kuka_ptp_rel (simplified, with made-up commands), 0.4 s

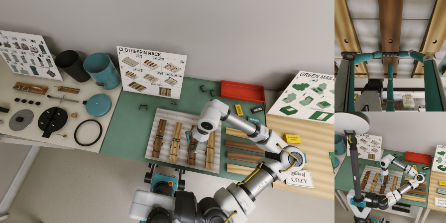R joints 114 49 -83 119 -65 102 14, 387 -132 863, -26 1 -96, -49 -86 12, 41, tips 0 -31 199, 26 16 200, -18 10 197. Torso joints 151. Base. Camera 280 4 1634, 35 7 -93, 18 -98 0

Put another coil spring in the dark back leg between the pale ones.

GRIP(46.7)
SET_thumb({thumb_x 0.0, thumb_y -7.1, thumb_z 1.2})
SET_index({index_x 7.1, index_y 7.9, index_z 1.4})
SET_middle({middle_x -3.4, middle_y 2.1, middle_z 0.1})
